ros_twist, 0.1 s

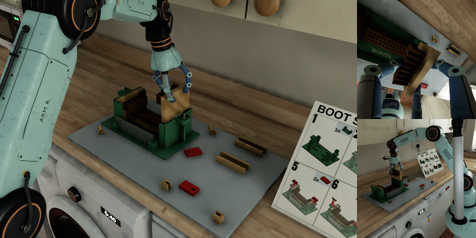R 560 100 189, 16 -17 -97, -1 -99 17, 60, tips 0 -42 148, 30 20 147, -30 19 147. Base. Camera -124 -482 658, 65 54 -53, 64 -77 2

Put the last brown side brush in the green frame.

twist: {linear: {x: -0.008, y: -0.025, z: -0.012}, angular: {x: 0.00, y: 0.00, z: 0.00}}
gripper: {position: 0.045}
thumb: {thumb_x: 0.000, thumb_y: 0.000, thumb_z: 0.000}
index: {index_x: 0.000, index_y: 0.000, index_z: 0.000}
middle: {middle_x: 0.000, middle_y: 0.000, middle_z: 0.000}
cmd_vel: {linear: {x: 0.000, y: 0.000}, angular: {z: 0.00}}
